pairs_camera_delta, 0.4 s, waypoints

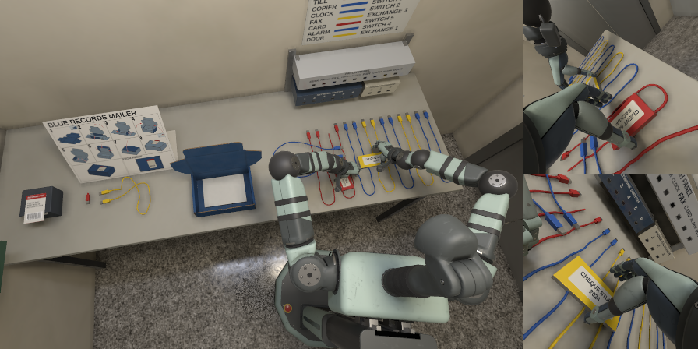R 498 -77 1299, 1 35 94, -18 -92 35, 81, tips 13 -8 104, 18 86 105, 3 87 105, -11 88 102. L 355 10 1267, 1 35 93, -96 26 -9, 80, tips 12 7 104, 17 -84 106, 3 -86 105, -11 -86 102. Base. Camera 2084, 0 -35 -94

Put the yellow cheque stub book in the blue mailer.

R: position x=-10 y=+8 z=+21 rotation rx=+0.2 ry=-0.2 rz=-0.5 grip=-16 thumb thumb_x=+0 thumb_y=+10 thumb_z=+1 index index_x=+0 index_y=-9 index_z=+1 middle middle_x=+0 middle_y=-9 middle_z=+0 ring ring_x=+0 ring_y=-7 ring_z=+0 | L: position x=+0 y=+7 z=+19 grip=-14 thumb thumb_x=+0 thumb_y=-8 thumb_z=+1 index index_x=+0 index_y=+1 index_z=+0 middle middle_x=+0 middle_y=+9 middle_z=+0 ring ring_x=+0 ring_y=+7 ring_z=+0 | base forward=+0 left=+0 turn_left=+0.0
